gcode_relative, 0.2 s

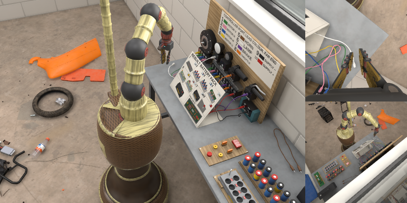R 428 449 101, 2 2 -100, -58 82 0, 20. Base. Camera -315 -1125 1483, 26 64 -72, 93 -37 1

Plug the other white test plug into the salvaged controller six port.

G91 G1 X39.8 Y14.5 Z8.9 A1.6 B-2.4 C-8.9 S40.2
